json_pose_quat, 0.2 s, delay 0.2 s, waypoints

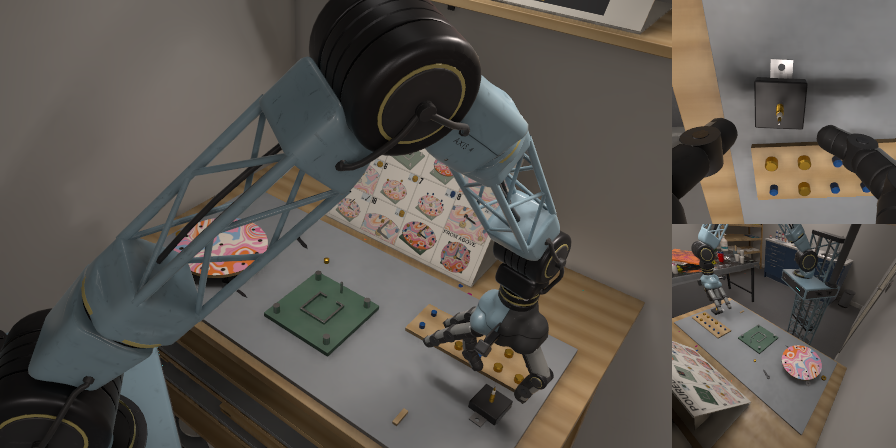R 701 5 957, 0 0 -100, -39 92 0, 65, tips 0 -50 175, 30 122 159, 0 37 177, -30 122 159. Camera 164 -516 1778, 32 74 -59, 92 -39 2
{"arm": {"position": [0.701, 0.005, 0.957], "rotation": [0.000, 0.197, -0.980, -0.001], "gripper": 0.065, "thumb": [0.000, -0.050, 0.175], "index": [0.030, 0.122, 0.159], "middle": [0.000, 0.037, 0.177], "ring": [-0.030, 0.122, 0.159]}}

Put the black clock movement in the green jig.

{"arm": {"position": [0.702, 0.005, 0.949], "rotation": [-0.003, 0.196, -0.981, -0.001], "gripper": 0.076, "thumb": [0.000, -0.050, 0.176], "index": [0.030, 0.124, 0.157], "middle": [0.000, 0.049, 0.178], "ring": [-0.030, 0.124, 0.157]}}
